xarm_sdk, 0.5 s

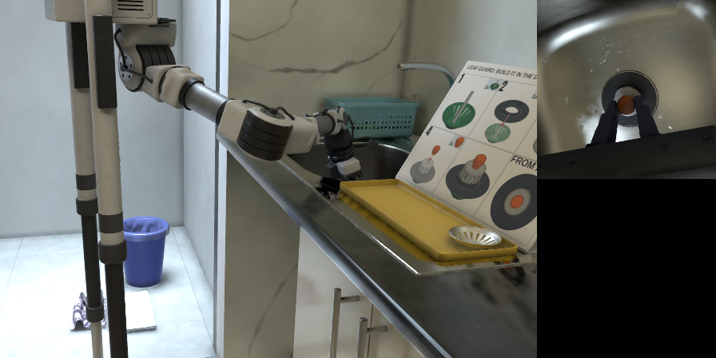R 755 -117 742, 33 -7 -94, -22 -98 0, 25. Base. Camera -88 -1278 1196, 43 86 -28, 90 -44 4
arm.set_servo_cartesian([755.5, -116.8, 742.3, -179.8, -19.7, -12.5])
arm.set_gripper_position(193)
base.move(0.0, 0.0, 0.0)

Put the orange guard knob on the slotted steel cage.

arm.set_servo_cartesian([755.5, -117.0, 732.3, -179.8, -19.8, -12.5])
arm.set_gripper_position(0)
base.move(0.1, 0.0, 0.0)
